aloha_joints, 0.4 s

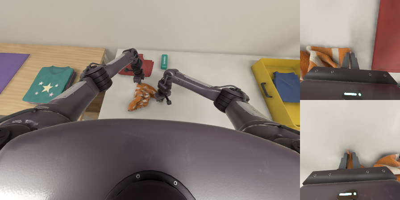R joints 49 21 -77 76 -74 -36 106, 436 -67 18, 0 0 -100, -49 87 0, 14. L joints 61 4 -72 25 -68 -25 0, 587 114 19, 0 0 -100, 98 -20 0, 5. Torso joints 827. Base. Head 3 66. Camera 118 3 735, 40 2 -92, 5 -100 0
[1.058, 0.062, -1.257, 0.431, -1.178, -0.435, -0.001, 0.04, 0.853, 0.364, -1.352, 1.323, -1.300, -0.621, 1.853, 0.12, 0.827, 0.000, 0.000, 0.000, 0.052, 1.150]

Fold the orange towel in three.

[1.032, 0.221, -1.223, 0.782, -1.264, -0.518, 0.199, 0.00, 0.946, 0.429, -1.424, 1.463, -1.330, -0.574, 1.870, 0.07, 0.827, 0.000, 0.000, 0.000, 0.052, 1.150]
